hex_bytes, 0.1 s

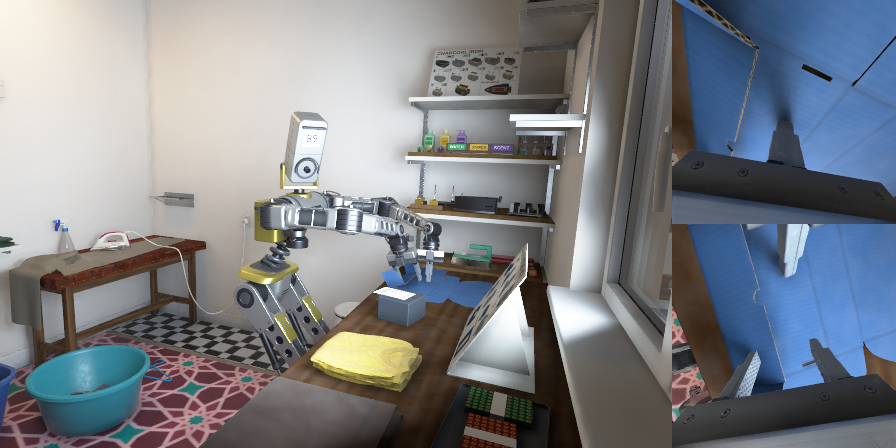R 303 462 1621, 36 92 13, 85 -27 -46, 69. L 397 490 1710, -7 96 -26, 97 0 -26, 0. Base. Camera 507, 0 16 99, 100 -3 0

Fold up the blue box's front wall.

82D7A976181780B8085D1800800800800800800FDB800800800
